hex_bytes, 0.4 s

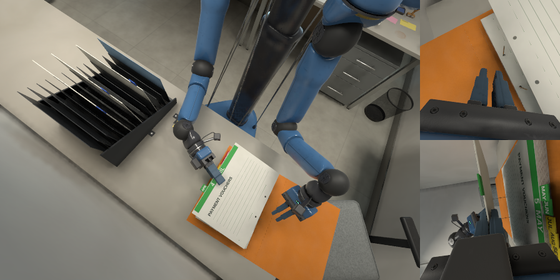R 107 655 115, 61 13 -79, -12 99 7, 6. L 318 679 3, -39 84 -38, -42 20 88, 13. Base. Camera 760, 10 92 37, 99 -11 0

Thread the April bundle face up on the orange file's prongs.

7BA7E18D882E798819FF1800800800800800800DBC800800800
